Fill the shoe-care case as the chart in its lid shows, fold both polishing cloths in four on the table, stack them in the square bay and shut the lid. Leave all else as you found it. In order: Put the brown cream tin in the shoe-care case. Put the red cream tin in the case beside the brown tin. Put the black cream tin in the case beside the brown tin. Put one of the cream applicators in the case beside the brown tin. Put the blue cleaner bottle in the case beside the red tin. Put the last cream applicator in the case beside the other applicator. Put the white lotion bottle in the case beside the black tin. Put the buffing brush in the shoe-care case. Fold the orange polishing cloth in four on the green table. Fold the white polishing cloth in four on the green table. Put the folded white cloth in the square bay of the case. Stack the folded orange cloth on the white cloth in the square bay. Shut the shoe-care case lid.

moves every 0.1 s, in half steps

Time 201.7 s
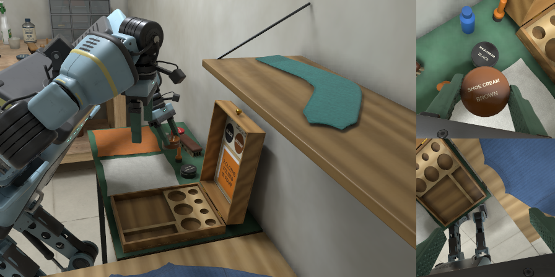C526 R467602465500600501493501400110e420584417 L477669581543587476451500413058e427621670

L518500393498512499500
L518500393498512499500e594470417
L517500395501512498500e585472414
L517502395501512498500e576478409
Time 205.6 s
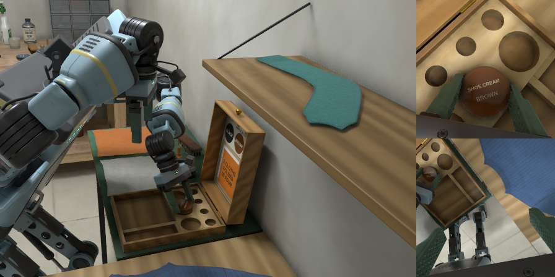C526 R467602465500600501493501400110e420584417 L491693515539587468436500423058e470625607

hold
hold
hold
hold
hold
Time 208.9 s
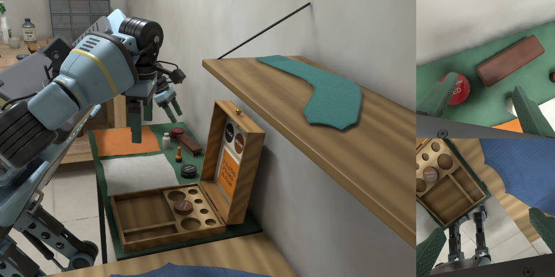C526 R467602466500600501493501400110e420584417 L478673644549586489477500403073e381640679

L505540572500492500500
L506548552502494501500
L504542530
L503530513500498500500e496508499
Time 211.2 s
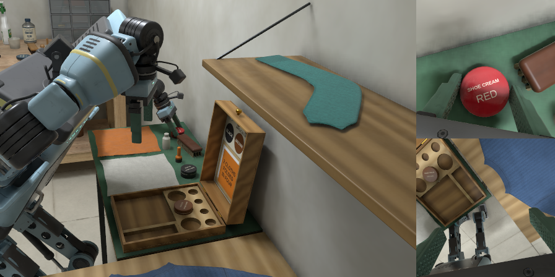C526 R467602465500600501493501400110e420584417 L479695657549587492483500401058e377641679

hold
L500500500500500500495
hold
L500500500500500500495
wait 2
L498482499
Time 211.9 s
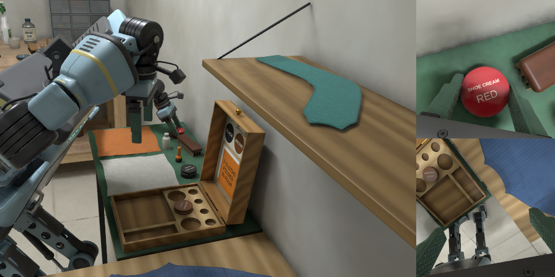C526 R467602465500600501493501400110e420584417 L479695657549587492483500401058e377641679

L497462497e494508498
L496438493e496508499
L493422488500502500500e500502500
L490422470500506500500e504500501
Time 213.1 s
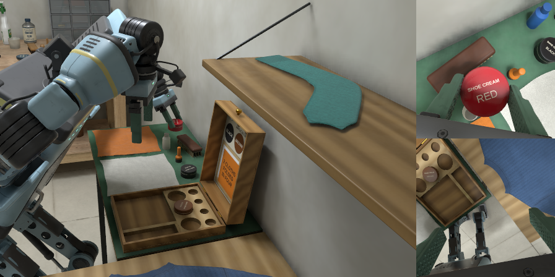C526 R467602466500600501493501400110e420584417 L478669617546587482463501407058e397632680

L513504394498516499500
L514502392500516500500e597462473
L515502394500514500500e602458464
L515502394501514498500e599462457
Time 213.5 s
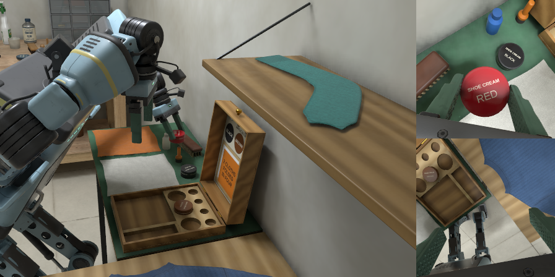C526 R467602466500600501493500400110e420584417 L481670594544587477453501412058e419624674

L513504394500516500500e601468443
L513504394498516499500e595470435
L513504394498514499500
L513502394500514500500
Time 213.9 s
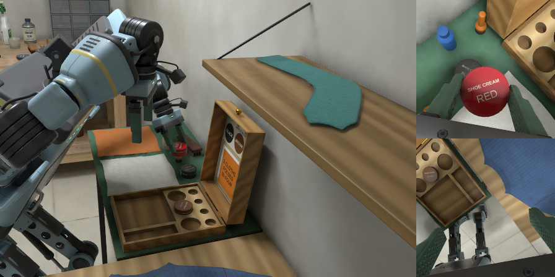C526 R467602466500600501493501400110e420584417 L484671570541587472443501418058e440618660

L513502394500514500500e579484418
L515504394498514499500e570486416
L515502396499514498500e560486411
L513502396501516498500e555490408
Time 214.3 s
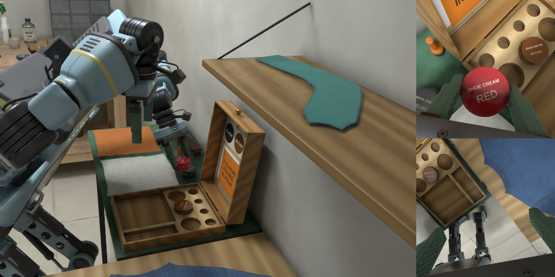C526 R467602465500600501493501400110e420584417 L487672547538587468435500424058e456614641

L513504396500516500500e549498408
L515506396498514499500e541500408
L517508397498512499500
L520512400500512500500
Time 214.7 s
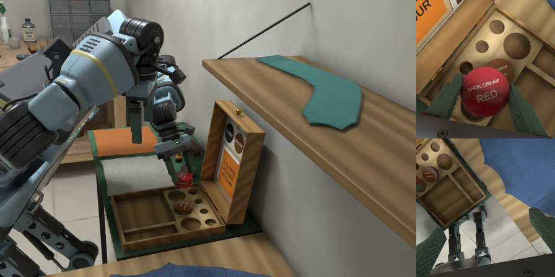C526 R467602465500600501493501400110e420584417 L490673523534587464427500432058e466614620

L526516401500510500500
L527522406499508498500
L526530416499506498500e513524418
L520542437500506500500e507526438
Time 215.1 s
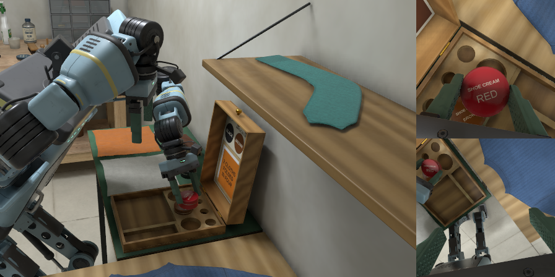C526 R467602465500600501493501400110e420584417 L496678502532587462422501437058e470619600

L514550458e504526457
L510546480e503526476
L506532493
L500520500
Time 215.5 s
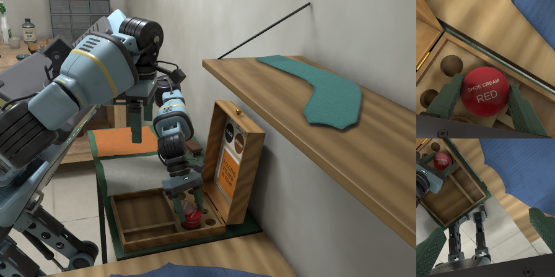C526 R467602465500600501493501400110e420584417 L498687496531587461421500438058e471625593

hold
hold
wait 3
L499502502
L498504501
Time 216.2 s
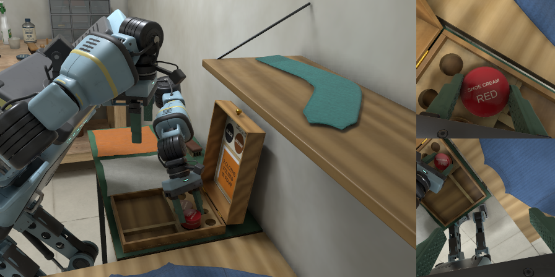C526 R467602465500600501493501400110e420584417 L498689496531587461422500438058e471625593

L498504499
L500504500
L500506500
L500508500
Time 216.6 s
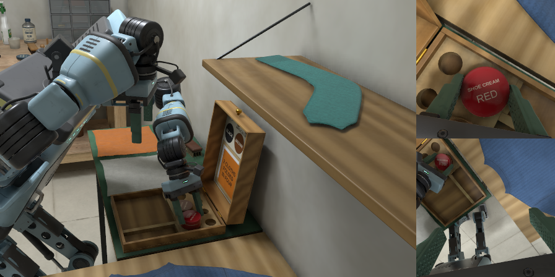C526 R467602465500600501493501400110e420584417 L497690496531587461421500438058e471626593

L500510500
L500510500
L500510500
hold
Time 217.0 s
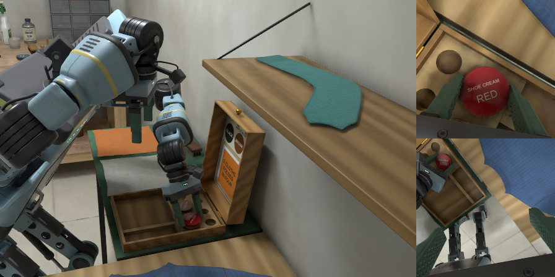C526 R467602465500600501493501400110e420584417 L497692496531587461421500438058e471627593

hold
hold
L500500500500500500515
hold
hold
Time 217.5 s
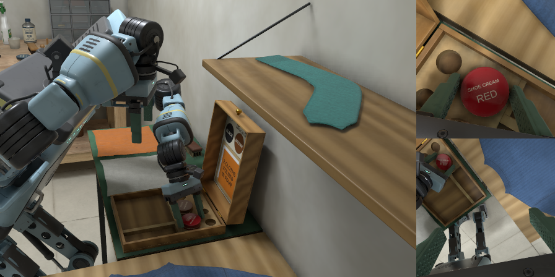C526 R467602465500600501493501400110e420584417 L497692496531587461421500438073e471627593

hold
hold
hold
L499482502
L498464506
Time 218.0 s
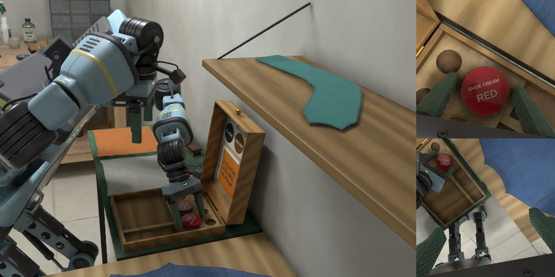C526 R467602465500600501493501400110e420584417 L497691497531587461421500438073e471627593

L496448515
L491440531500496500500
L486450556500490500500
L480470579500488500500e489466574
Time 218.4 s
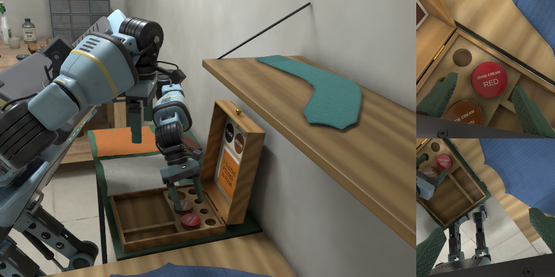C526 R467602465500600501493501400110e420584417 L495680504533587462424501435073e470620601

L476482593500486500500
L474488601500484500500
L473494604499484502500
L475494603500484500500e468488591
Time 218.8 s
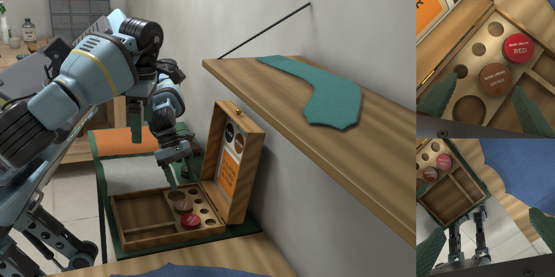C526 R467602465500600501493501400110e420584416 L490676526537586465432500427073e466616621

L481496603500484500500
L490498603501484502500
L503502607501486502500
L514508606502488501500e447512585
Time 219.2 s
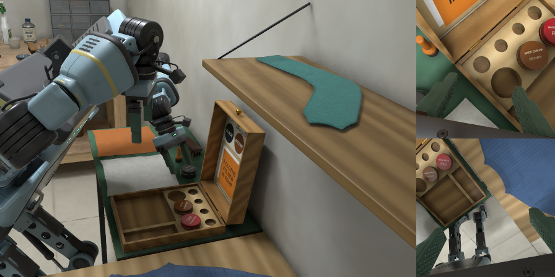C526 R467602465500600501493501400110e420584417 L487675545540586470440500420073e457617641

L518510605500486500500e443512577
L518512597500488500500e443516569
L518522582502490501500e451518557
L515528565500492500500
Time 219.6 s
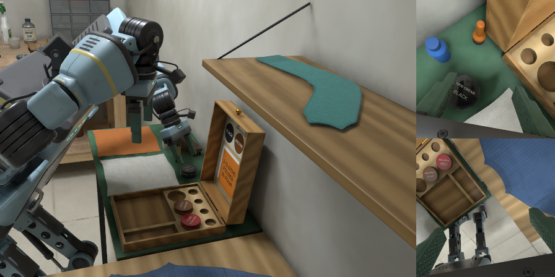C526 R467602466500600501493501400110e420584416 L492679570543586474448500415073e444620657

L509526540500496500500
L503522519
L502514507
L501504502500498500500
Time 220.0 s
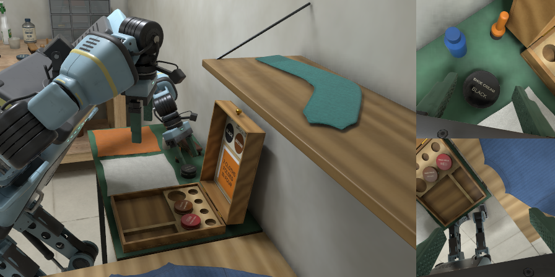C526 R467602466500600501493501400110e420584417 L493683575544586475449500414073e441623660

L500500500
hold
hold
L500504500500496500500
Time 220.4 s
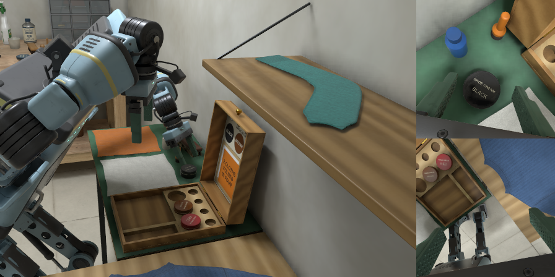C526 R467602466500600501493501400110e420584417 L493683575544586475451500413073e441623660

L500506500500488500500
L500510500500480500500
L502514501500474500500
L502516501500472500500
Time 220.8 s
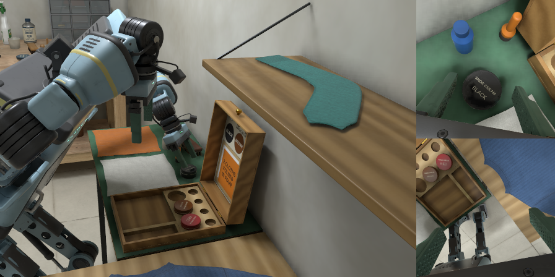C526 R467602465500600501493501400110e420584417 L493686575547586481463500407073e444624658

L502518501500470500500e522500479
L502524501500472500500
L502530501500478500500
L499532502500484500500
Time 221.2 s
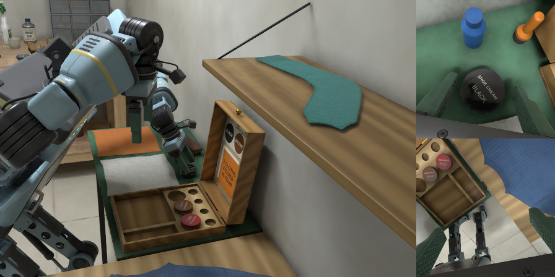C526 R467602465500600501493501400110e420584417 L493692576549587492484500401073e448626654

L499528502500492500500
L500516500
hold
hold
L500500500500500500495
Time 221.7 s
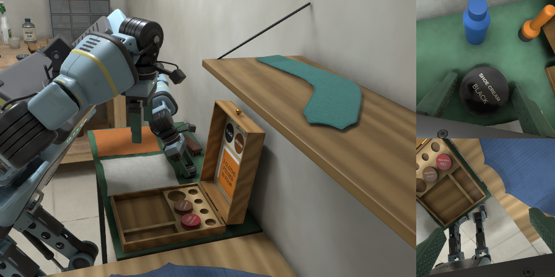C526 R467602465500600501493501400110e420584417 L493695576550586493486500401073e449628653

hold
L500500500500500500495
L500500500500500500495
hold
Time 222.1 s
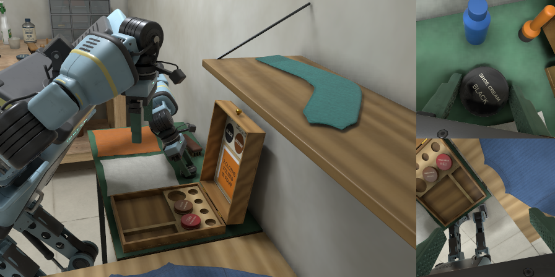C526 R467602465500600501493501400110e420584417 L494695576550586493486500401063e449628653

L500500500500500500495
hold
L500500500500500500495
hold
L500500500500500500495
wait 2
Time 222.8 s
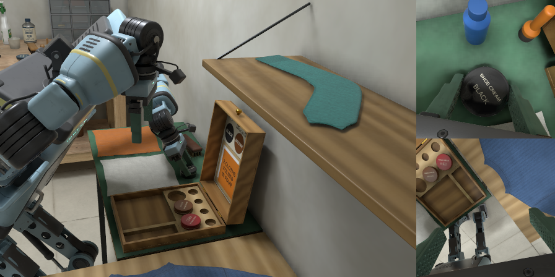C526 R467602465500600501493501400110e420584417 L494695576550586493486500401058e449628653

L498480499500502500500
L497460497500506500500
L494442490500510500500e495466505
L493436479502516501500e497460497
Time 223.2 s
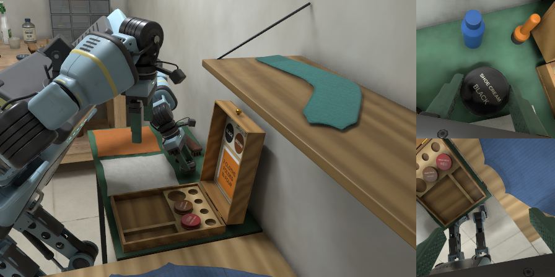C526 R467602466500600501493501400110e420584416 L493689575549587491483500401058e448624654

L492450456500524500500e509470484
L487474434500532500500e523486471
L486488423500536500500e529488463
L486496417500538500500
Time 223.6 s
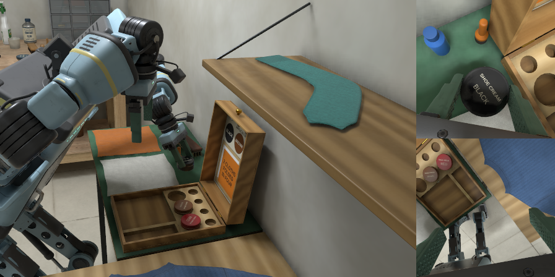C526 R467602466500600501493501400110e420584416 L490680562546587480460500408058e452619648

L484500417500538500500
L485498415500538500500
L484500418499538502500e529492450
L485504421500536500500
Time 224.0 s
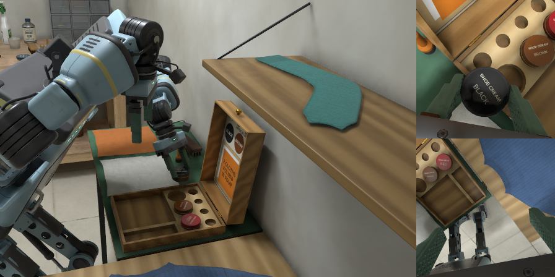C526 R467602466500600501493501400110e420585417 L487680546539587470438500422058e460618637

L489518437500528500500
L491534452500520500500
L495542474498510499500
L497534489498504499500
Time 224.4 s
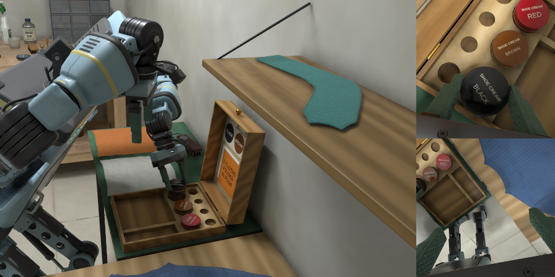C526 R467602465500600501493501400110e420585417 L485685533532587463424500435058e464622629

L499520496
hold
hold
L499498502
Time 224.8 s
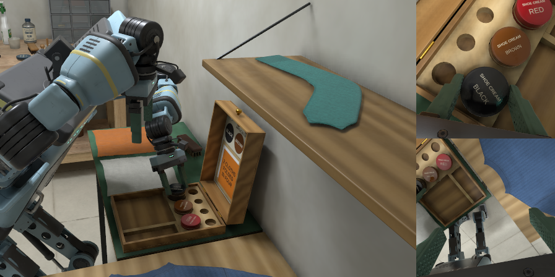C526 R467602465500600501493501400110e420585417 L485689532532587462424500435058e465624629

hold
L499500502
L501502502
L499504502
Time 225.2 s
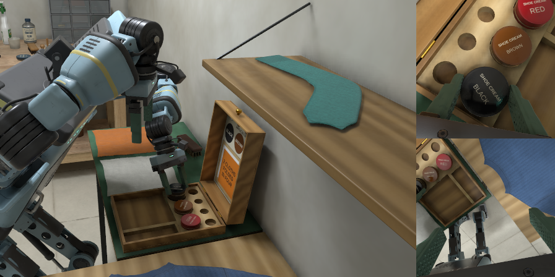C526 R467602465500600501493501400110e420585417 L485689532532587462424500435058e464624629

L500504500
L500506500
L500506500
L500508500
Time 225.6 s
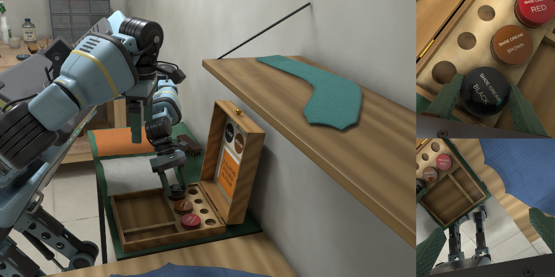C526 R467602465500600501493501400110e420585417 L485690532532587462424500435058e465625629

L500510500
L500510500e501496498
L500510500e501496498
Le501502498
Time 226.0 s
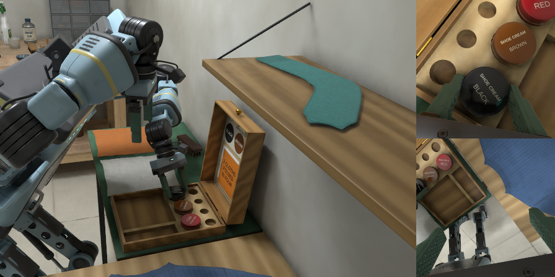C526 R467602465500600501493501400110e420584417 L485692532532587462424500435058e465625629

hold
hold
hold
L500500500500500500514
hold
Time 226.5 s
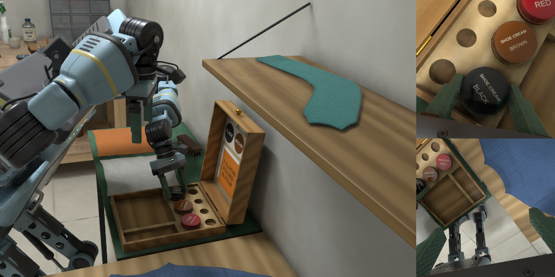C526 R467602465500600501493501400110e420584417 L485692532532587462424500435066e465626629

hold
hold
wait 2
L499482504
L498464506
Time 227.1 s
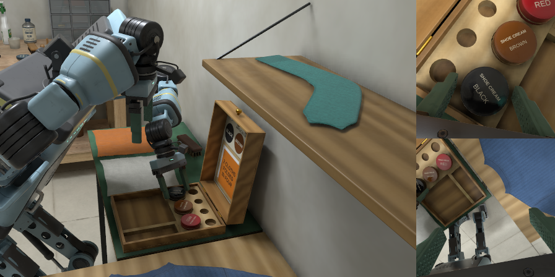C526 R467602465500600501493501400110e420584417 L485691533532587462424500435072e464625629

L496446515500498500500
L490438528500494500495
L485446554500488500500e469466550
L481460576500482500495e459474565
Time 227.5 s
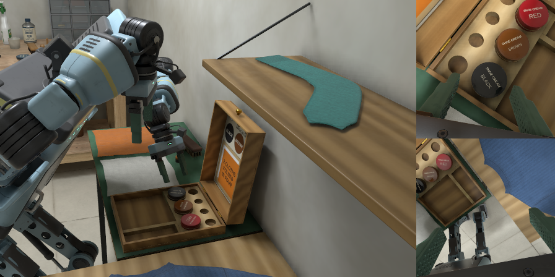C526 R467602465500600501493501400110e420584416 L483680537534587463426500433067e460618636

L479472590500478500500e448482573
L479480598502476501496
L477484602502476501500
L479486602500476500500
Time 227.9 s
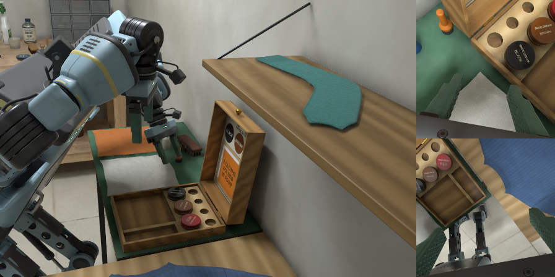C526 R467602465500600501493501400110e420585417 L479674558540587470438501421059e447617653

L481494603499478502500e416516578
L487498590499482502500e420512563
L495500548500490500500e455510533
L499500512502498501497
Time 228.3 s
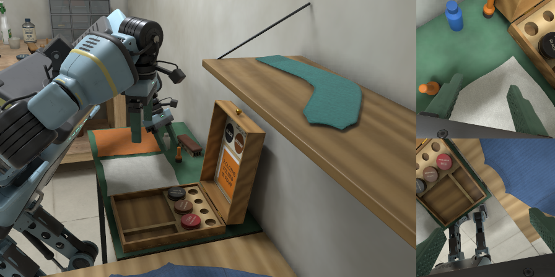C526 R467602466500600501493501400110e420584417 L475673578543587475451500413059e432620667

L502500499502500501497
hold
hold
hold
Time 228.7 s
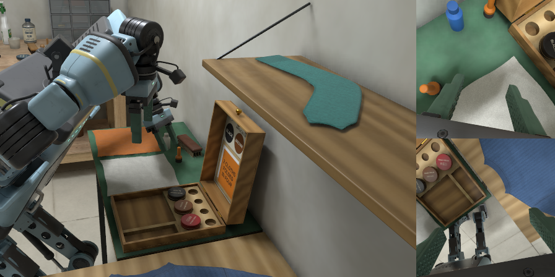C526 R467602465500600501493501400110e420584417 L475673578543587476451500413056e432620666

hold
hold
L503502511500500500495
L507504527500502500500
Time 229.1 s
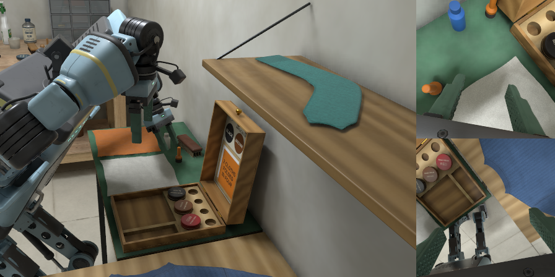C526 R467602465500600501493501400110e420584417 L476673580543587476451500413051e431621667

L513508543500506500495
L518510553500508500495
L520512562500508500495
L520516562500508500495
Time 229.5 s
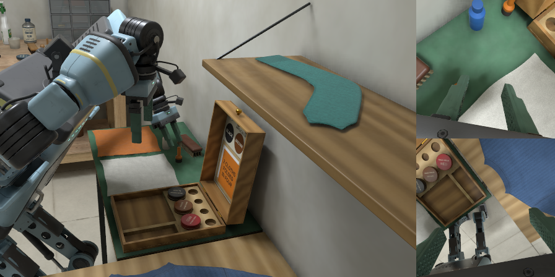C526 R467602465500600501493501400110e420584417 L480675592542587473446500416041e420626673

L516528552500506500495
L514538539500504500495
L510548524500502500495
L505552512
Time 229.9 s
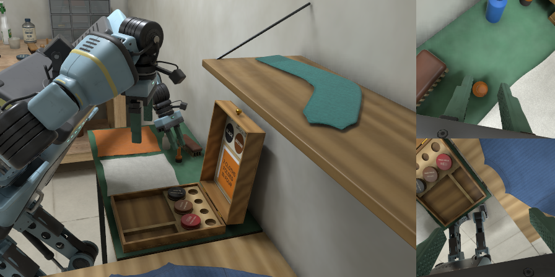C526 R467602465500600501493501400110e420584417 L482684599541587472443500418034e413630676

L501542502
L502528501
L500514500
hold
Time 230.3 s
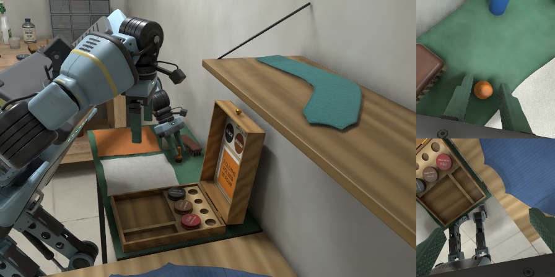C526 R467602465500600501493501400110e420584417 L483690599541587472443500418034e413631676

hold
L500500500500502500497
hold
L500500500500500500497
hold
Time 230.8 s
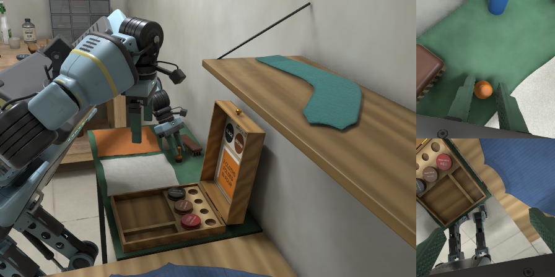C526 R467602465500600501493501400110e420584417 L483690599541587471443500418029e413632676

L500500500500500500497
hold
L500500500500500500497
hold
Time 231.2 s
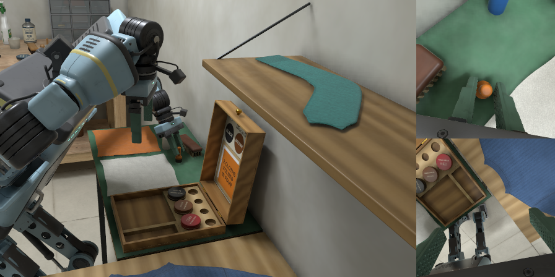C526 R467602465500600501493501400110e420584417 L483690599541587471443500418023e413632676

L500500500500500500497
hold
L500500500500500500497
hold
